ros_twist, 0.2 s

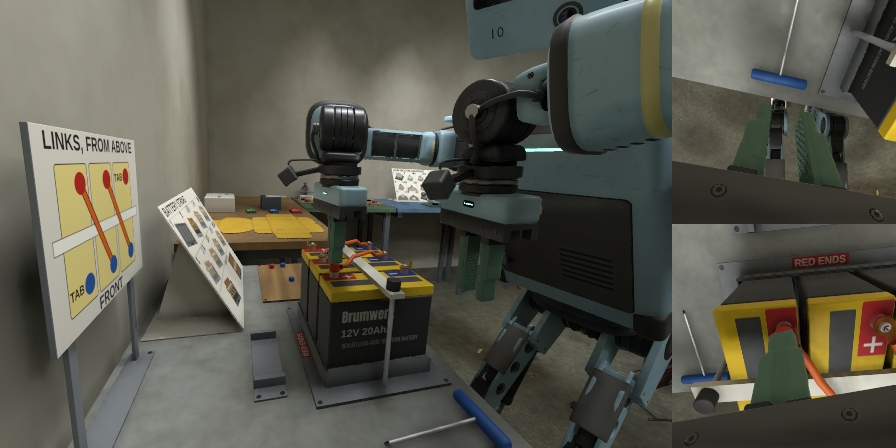R 517 -98 198, 0 0 -100, -3 -100 0, 0. L 416 106 208, -5 0 -100, -16 -99 1, 22. Base. Camera 751 364 352, -44 -88 -19, -90 44 5

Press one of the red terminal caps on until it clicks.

right_twist: {linear: {x: -0.001, y: 0.001, z: -0.045}, angular: {x: 0.00, y: 0.00, z: 0.00}}
right_gripper: {position: 0.000}
left_twist: {linear: {x: 0.000, y: 0.000, z: 0.000}, angular: {x: 0.00, y: 0.00, z: 0.00}}
left_gripper: {position: 0.022}
cmd_vel: {linear: {x: 0.000, y: 0.000}, angular: {z: 0.00}}
